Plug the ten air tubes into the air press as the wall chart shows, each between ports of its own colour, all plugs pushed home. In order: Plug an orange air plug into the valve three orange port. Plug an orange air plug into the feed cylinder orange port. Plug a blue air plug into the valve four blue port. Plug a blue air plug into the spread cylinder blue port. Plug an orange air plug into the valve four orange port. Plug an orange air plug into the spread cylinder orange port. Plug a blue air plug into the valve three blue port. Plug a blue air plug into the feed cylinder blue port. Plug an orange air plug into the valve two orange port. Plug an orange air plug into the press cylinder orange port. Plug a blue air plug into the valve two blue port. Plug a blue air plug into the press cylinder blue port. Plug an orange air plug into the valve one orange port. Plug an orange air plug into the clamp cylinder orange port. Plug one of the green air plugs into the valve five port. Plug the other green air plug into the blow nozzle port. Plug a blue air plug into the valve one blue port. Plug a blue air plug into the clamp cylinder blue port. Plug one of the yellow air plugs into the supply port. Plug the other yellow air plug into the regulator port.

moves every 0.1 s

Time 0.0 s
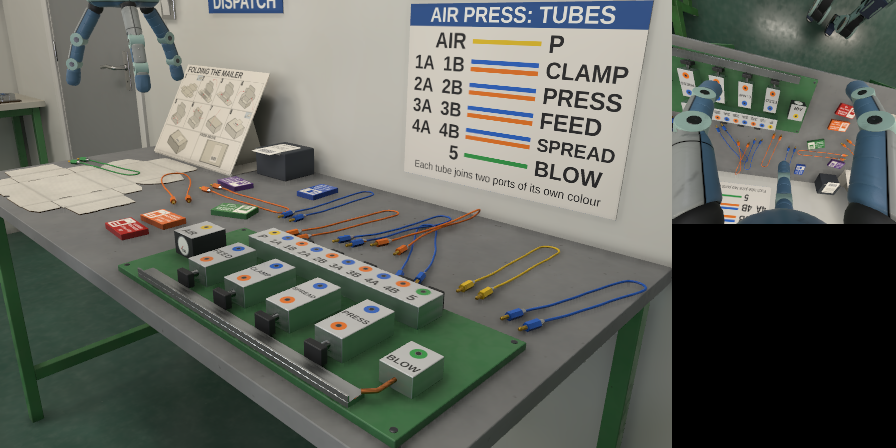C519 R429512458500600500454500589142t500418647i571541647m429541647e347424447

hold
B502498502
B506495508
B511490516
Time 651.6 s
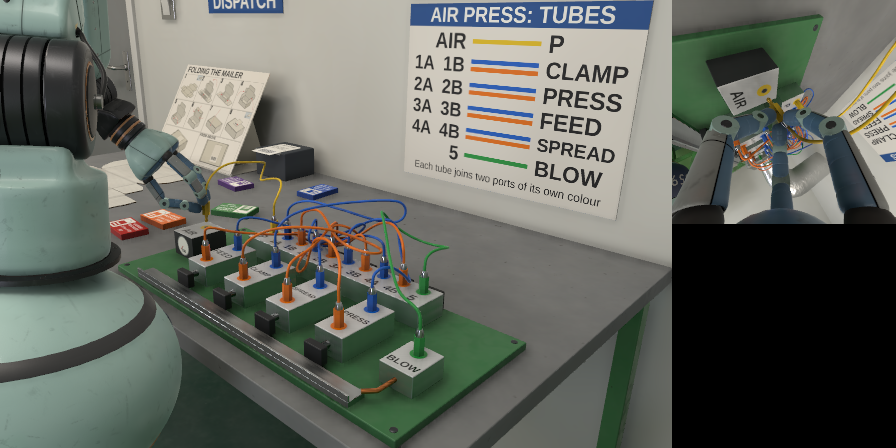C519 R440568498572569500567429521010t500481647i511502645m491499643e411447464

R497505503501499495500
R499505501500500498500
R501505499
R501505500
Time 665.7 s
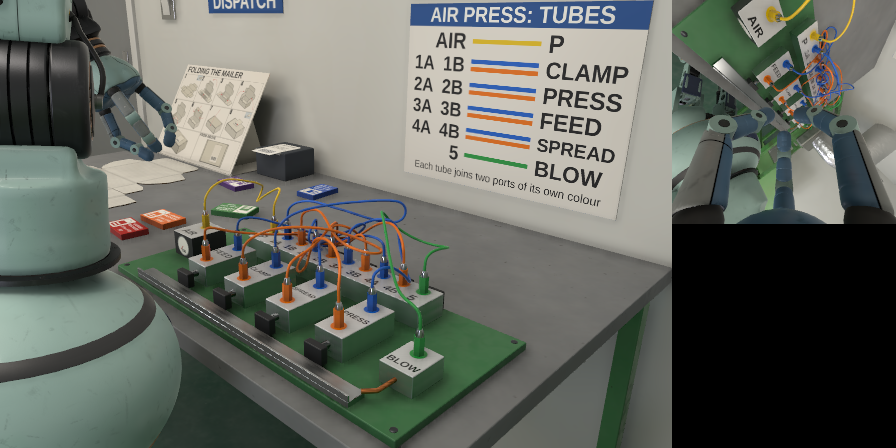C519 R428540476558580484577440479026t500479647i519511647m482511647e418426434

done
